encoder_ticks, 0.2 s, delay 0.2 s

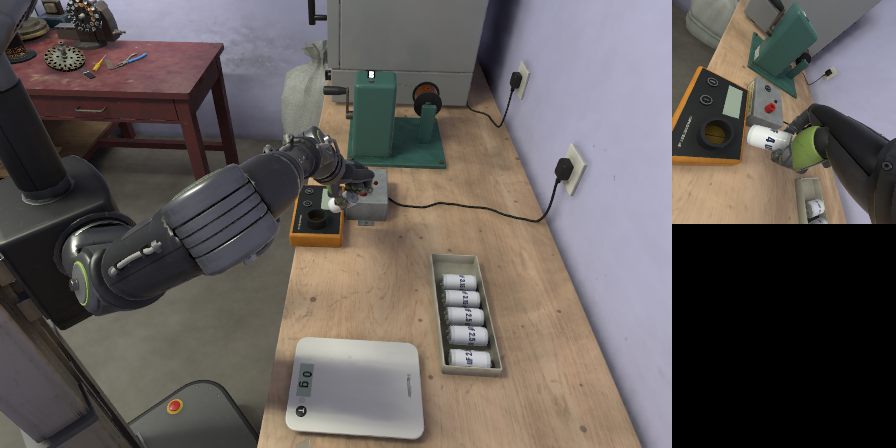R joints 157 45 25 117 -89 -37 46, 519 -135 140, 8 -9 -99, 97 25 6, 14, tips 16 35 113, 17 79 113, 7 49 63, -12 46 58, -25 44 53. Torso joints 748. Camera 35 -656 718, 48 56 -67, 75 -66 0
3831,2555,2329,3381,1031,1624,2566,14,16,35,113,17,79,113,7,49,63,-12,46,58,-25,44,53,748

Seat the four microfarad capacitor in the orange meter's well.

3844,2314,2422,3455,918,1497,2739,0,17,40,111,18,74,113,7,50,64,-12,46,58,-25,44,53,747
